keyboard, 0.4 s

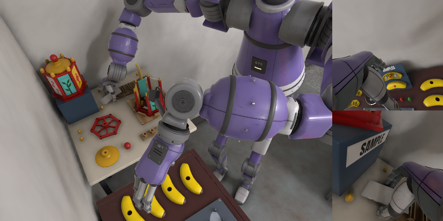R -345 812 842, -8 99 -8, -58 2 82, 59, tips 15 10 124, 24 84 125, 6 83 125, -10 40 66. L -68 518 244, 0 100 0, 61 0 79, 96, tips 15 12 123, 21 -106 124, 4 -106 125, -13 -107 122. Base. Camera 1632, -6 75 66, 100 8 0

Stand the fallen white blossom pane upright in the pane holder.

R> x12 thumb 0 7 0 index 0 -7 0 middle 0 -5 0
